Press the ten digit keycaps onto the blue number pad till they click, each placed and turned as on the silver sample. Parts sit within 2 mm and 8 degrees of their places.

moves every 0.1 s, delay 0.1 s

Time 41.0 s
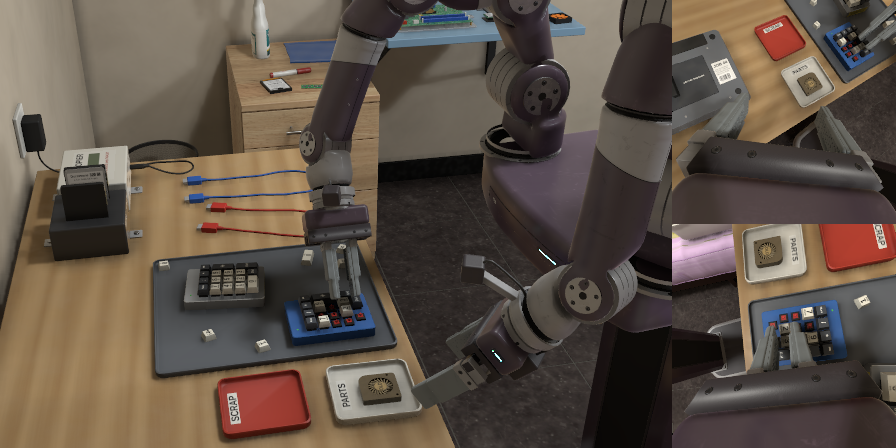C530 R499685512514580441402501478019e521577554 L526665447439573530547503588094e576557447

R501499500500500501480
hold
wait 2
R501500501
R500503501
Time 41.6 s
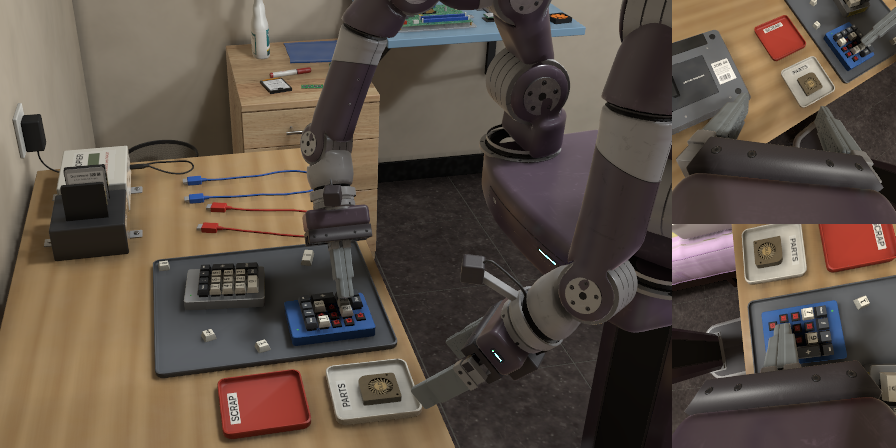C530 R500685512513580441402500478000e521577554 L526665447439573530547503588094e576557447

R500505501
R500506500
R501507500
R501508501
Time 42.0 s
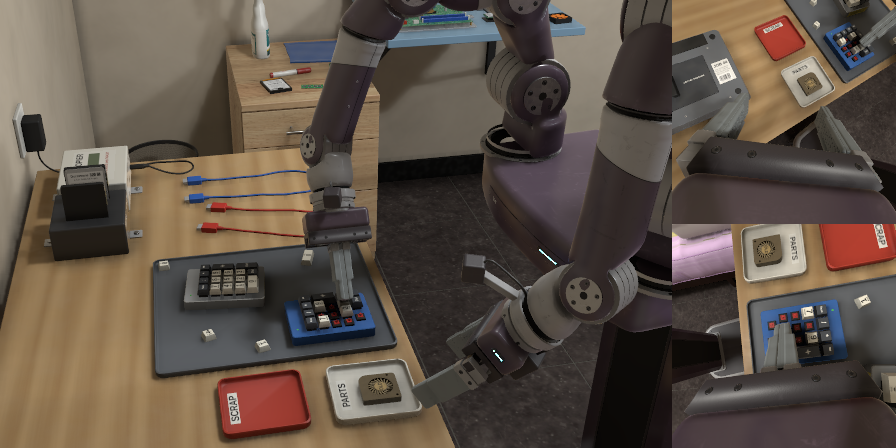C530 R499687512513579441403500478000e520578554 L527665447439573530547503588094e576557447

hold
R501508500
hold
hold
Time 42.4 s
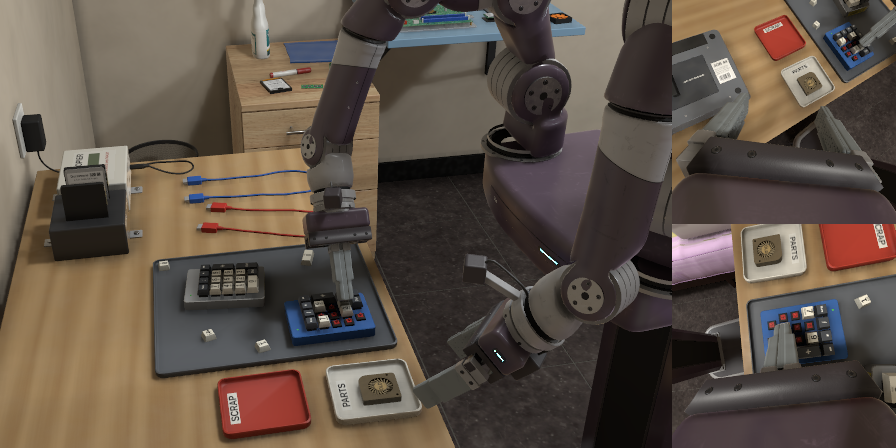C530 R500687512513579440403499478000e520578554 L527665447439573530547503588094e576557447

R501500505
R500492514502501500500
R499489533502502500500
R500491551502503500531
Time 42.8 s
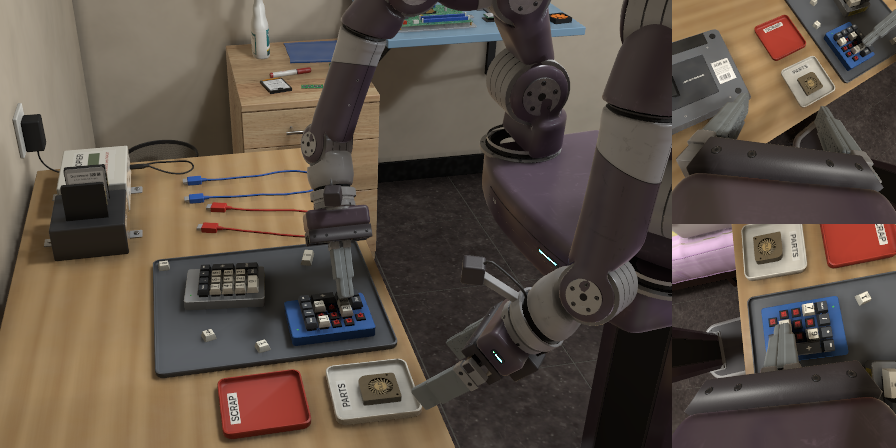C530 R499684519512580442402500479000e521575559 L526665447439573530547502588094e576557447

R501499561501503500500
R500507562500503500500
R500512553
R500513541501501500500
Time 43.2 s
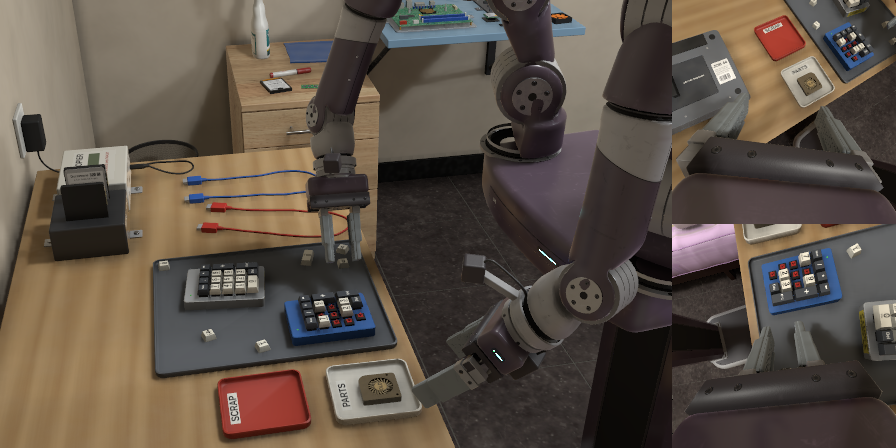C530 R498685541510580440401499483031e520576574 L526665447439573530547503588094e576557447

R500510526
R501507514
R501503506500500500500
hold
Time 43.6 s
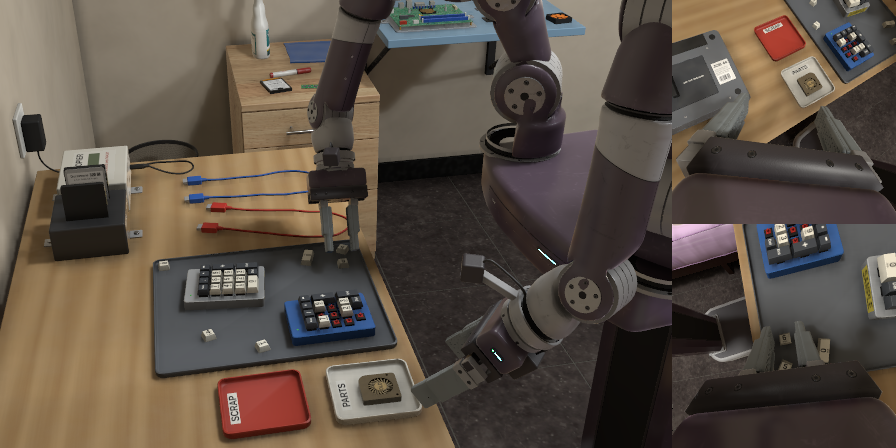C530 R498689550509580441401500484031e519579579 L526665447439573530547503588094e576557447

R501500501
hold
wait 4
R501499499
hold
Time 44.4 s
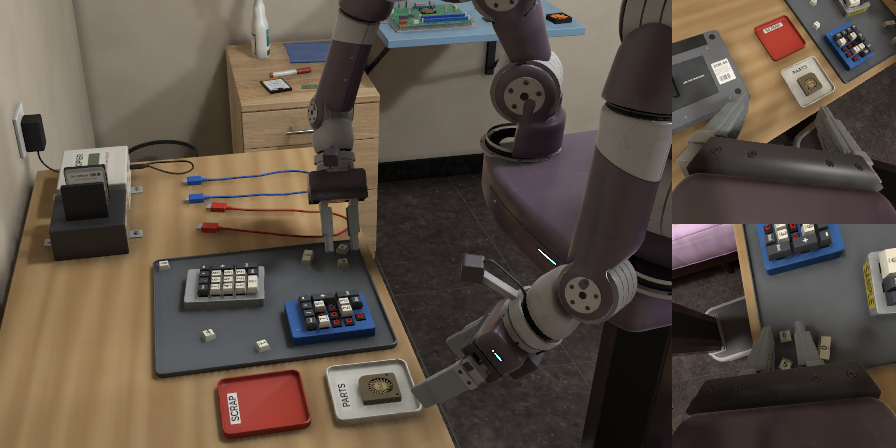C530 R498689550509580440401500484031e519579579 L526665447439573530547503588094e576557447

hold
hold
R502502498500499500491
R503505496500498500500
R502507496500498500500
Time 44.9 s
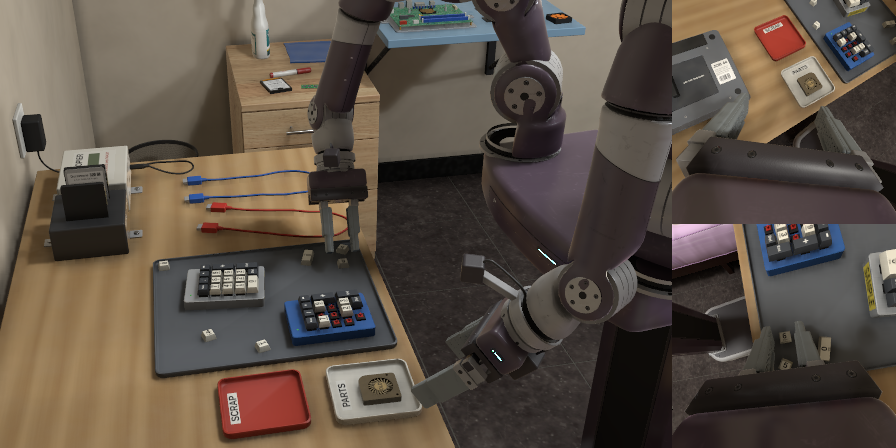C530 R499690549510580441402500482022e518580579 L526665447439573530547503588094e576557447

R501507497500498500500
R501505499
R501502500
hold
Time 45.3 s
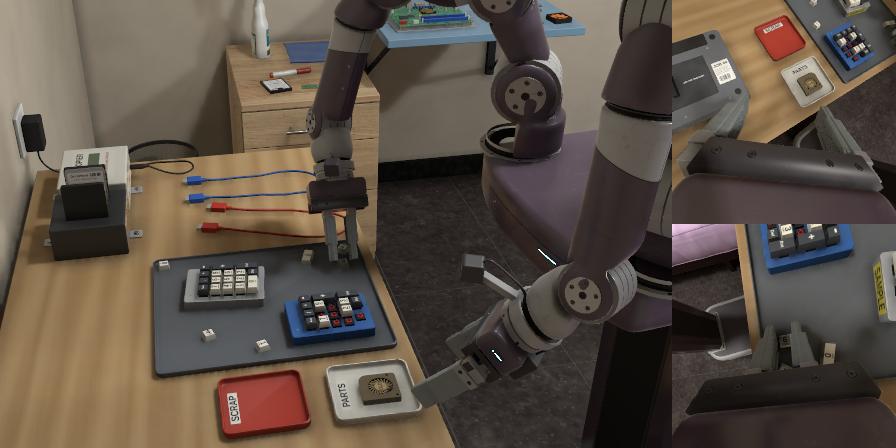C530 R499693549512580441402500481022e517582578 L526665447439573530547503588094e576557447

hold
R501499500500500500489
hold
hold
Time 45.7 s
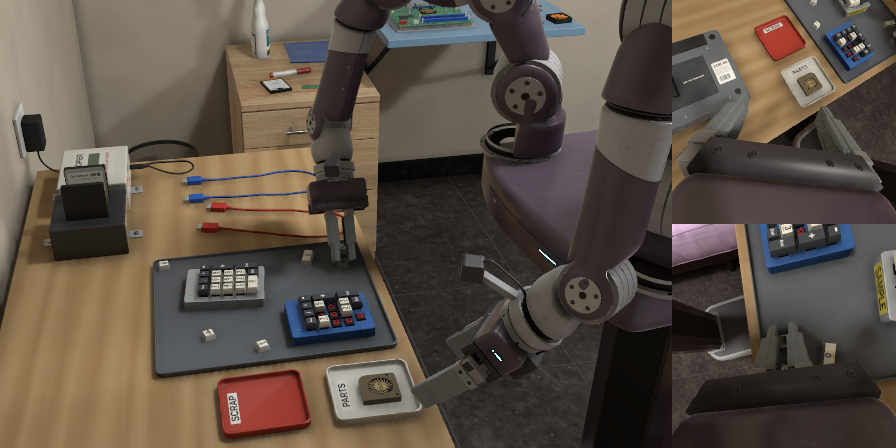C530 R499693549512580441402500481014e517582578 L526665447439573530547503588094e576557447

hold
R501499500500500500496
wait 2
R500494498503503499500
R499488494507507496500
R498486488513513494500
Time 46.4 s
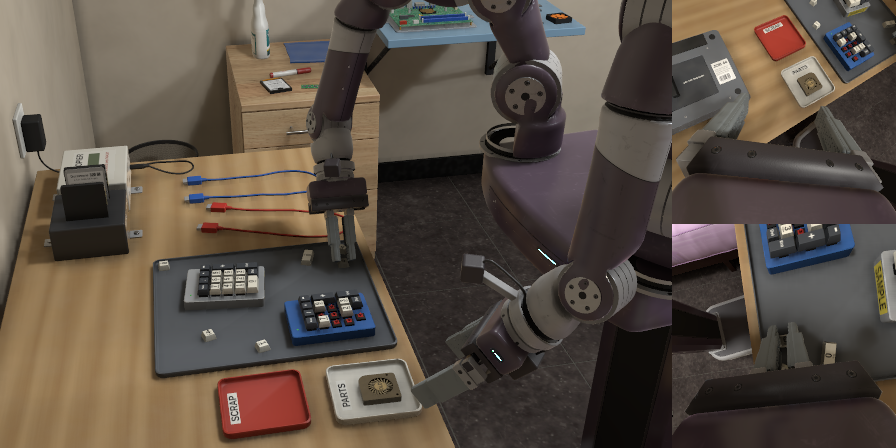C530 R498691548511582443401502484014e518578576 L526665447439573530547503588094e576557447

R497487482517519492500
R496489478519524493500
R495491477520528496500
R495493476518532501500
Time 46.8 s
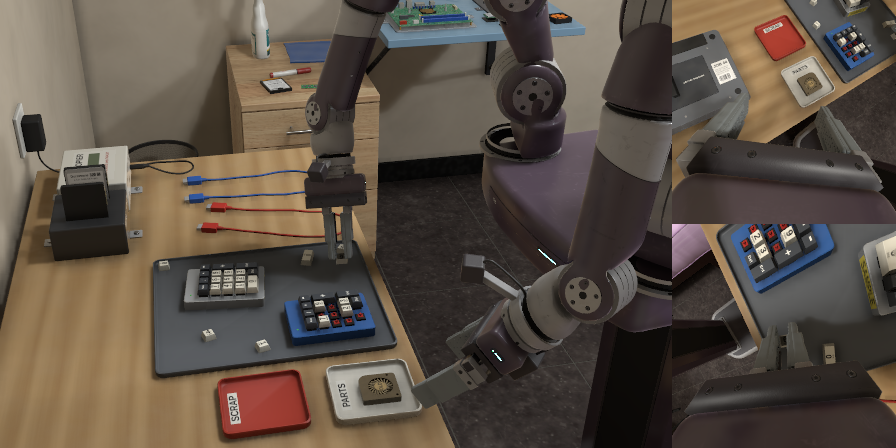C530 R497687540506593464402512516014e523568562 L526665447439573530547503588094e576557447

R495493476514533506500
R495493476510534509500
R495494477505534512500
R495495477500534515500
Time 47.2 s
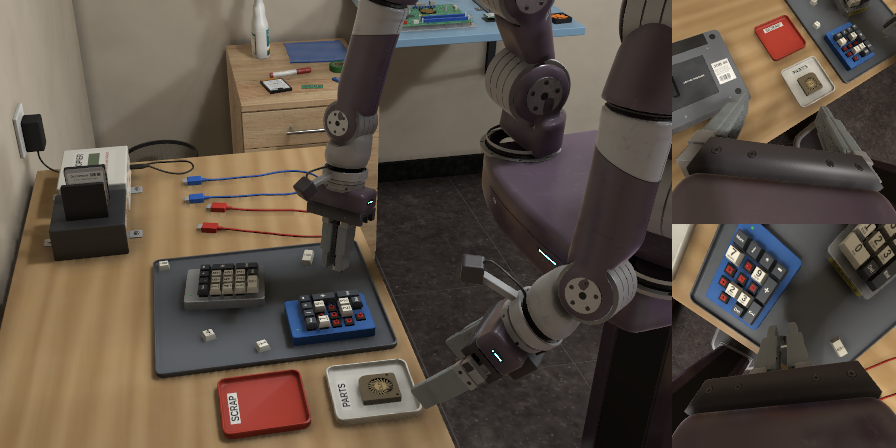C530 R494684529480597487425494566014e529563548 L526665447439573530547503588094e576557447

R496495478495532517500
R498496479490529517500e539520499 Le500500499
R498497480487526516500
R497499482486520514500
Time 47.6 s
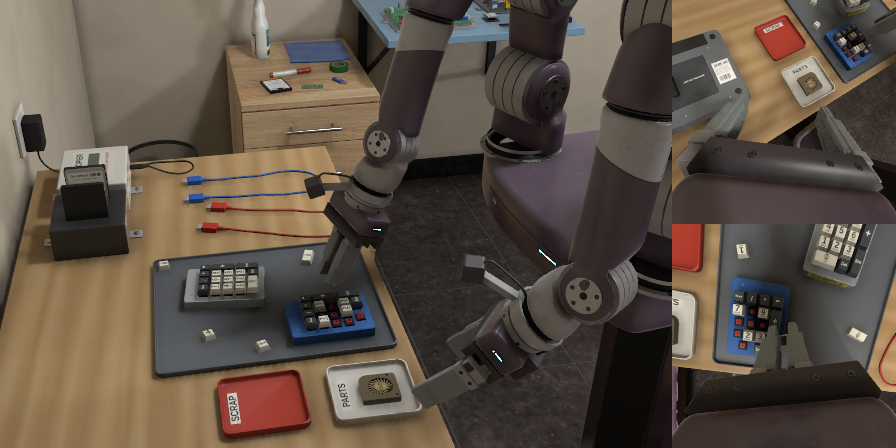C530 R493683520455589491459489590014e545571546 L526665447439573530547503588094e576557447

R498501485488515511500e511515496
R499503490491509507500e501509492
R499503493494504504500
R500502497
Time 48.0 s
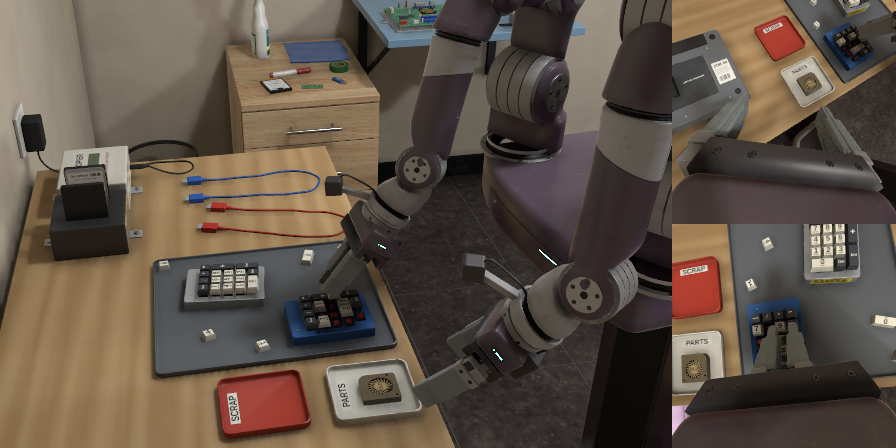C530 R492684515441580488478499598014e548576544 L526665447439573530547502588094e575557446

hold
hold
hold
hold
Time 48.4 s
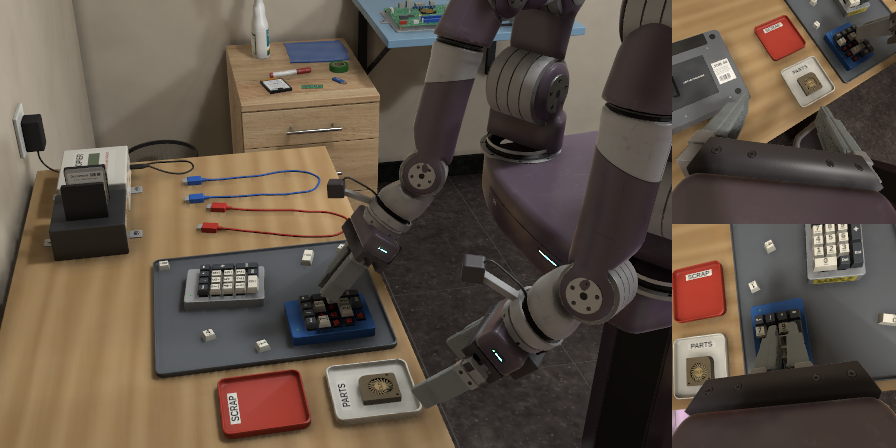C530 R492684514441579487478500598014e548576544 L526665447439573530547503588094e575557446

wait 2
R500500501
R500500501500501500500
hold
R500499501500500500500
hold
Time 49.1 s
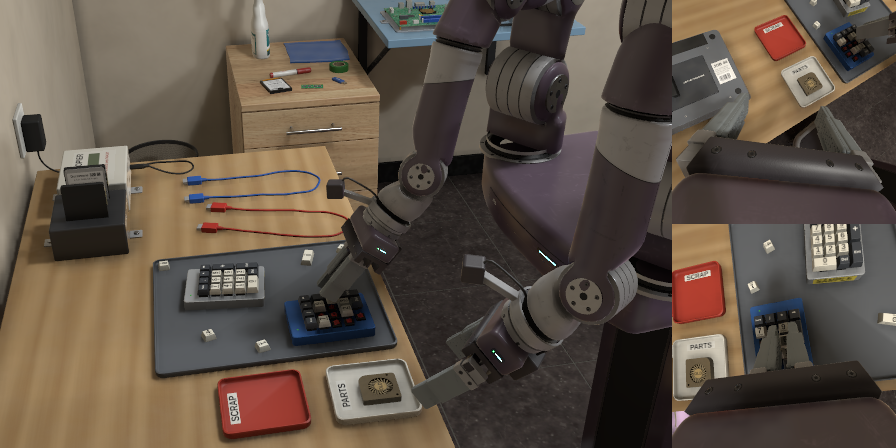C530 R492684514441580488479500598014e548576544 L526665447439573530547503588094e575557446

R501500501
R500501501
R499502500
R499503500e495501495
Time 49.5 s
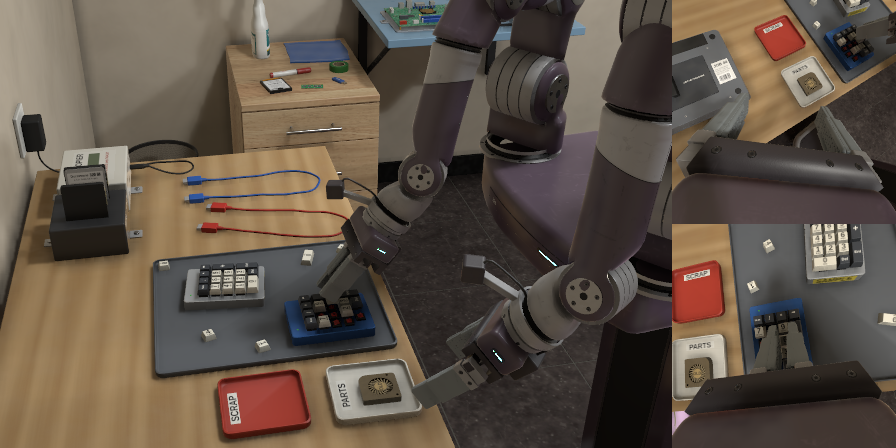C530 R491685514441580488479500598014e548577544 L526665447439573530547503588094e575557446

R500503500e495501495 Le500501500
R501503500
R501502501
R500500501
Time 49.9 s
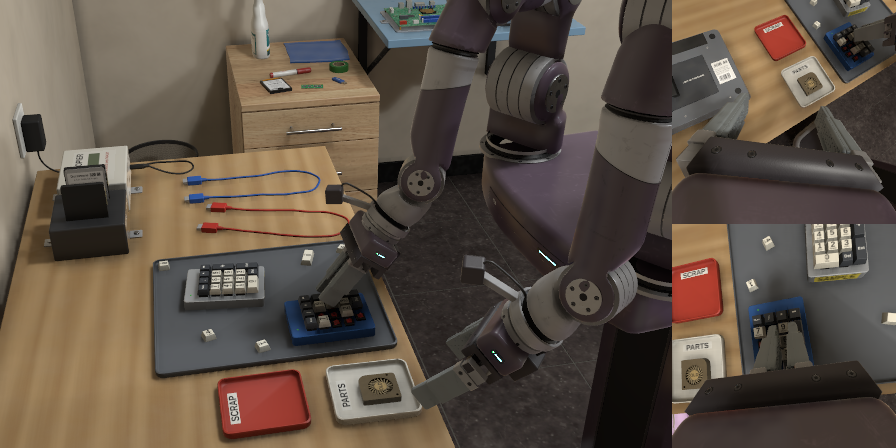C530 R491686514441580487479500598014e546577542 L526665447439573530547503588094e575557446

R500500501500500500510
R500499501500500500505
hold
R500497501
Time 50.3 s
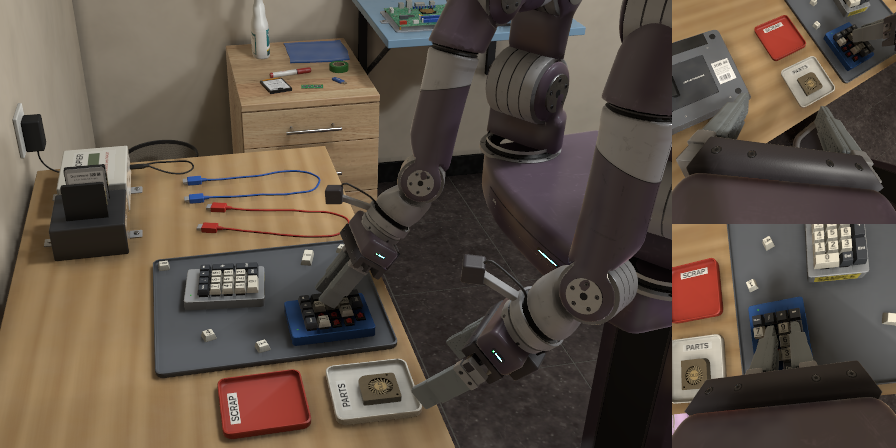C530 R491686514441580487479500598019e546577543 L526665447439573530547503588094e575557446

R499496501
R499496501
hold
R501499500
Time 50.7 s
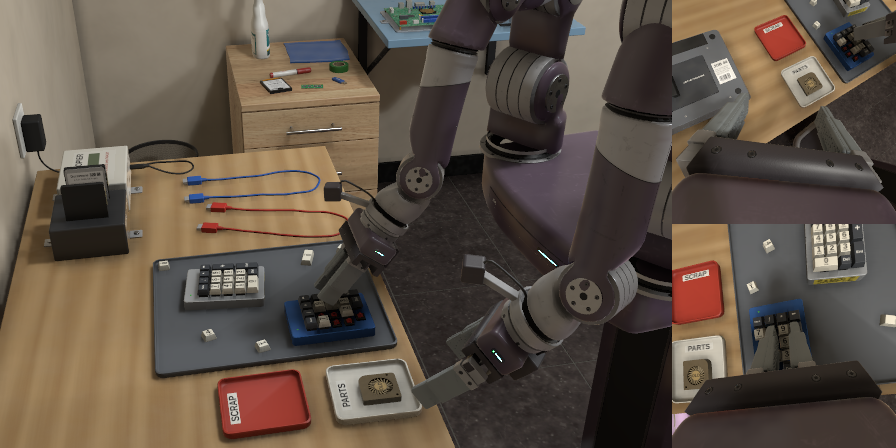C530 R491685514441580487479500598019e546576543 L526665447439573530547503588094e575557446

hold
hold
hold
R500500501500500500481
hold
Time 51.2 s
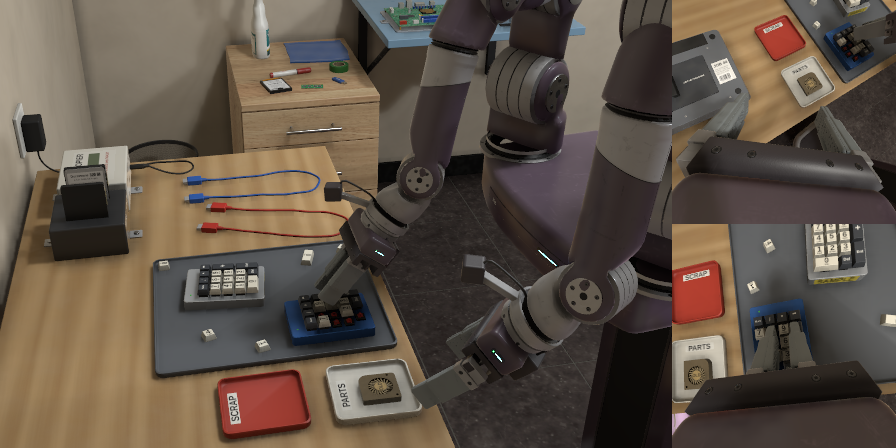C530 R491685514441580487479500598000e546576543 L526665447439573530547503588094e575557446

R501499501
R501499501
R501500500
R501503500
R501505500
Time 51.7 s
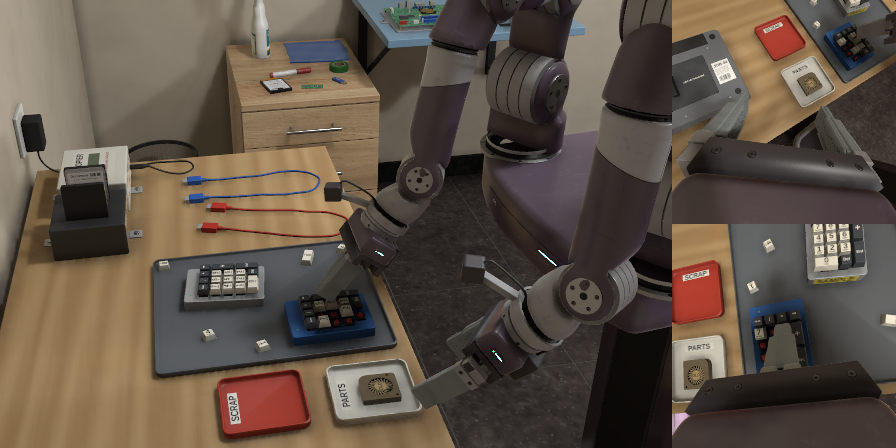C530 R491685514441580487479500598000e546577542 L526665447439573530547503588094e575557446

R501506500
R500507500
R500508501
hold
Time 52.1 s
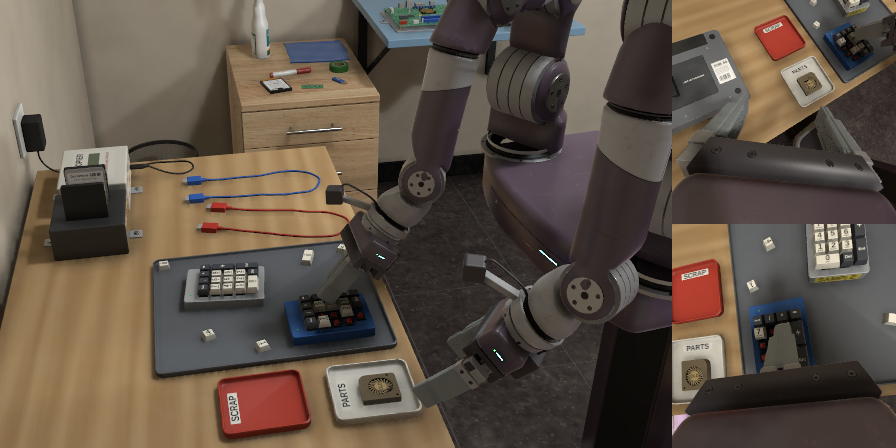C530 R491686514440579487479500598000e546578542 L527665447439573530547503588094e575557446

hold
hold
hold
R500500504500504500500
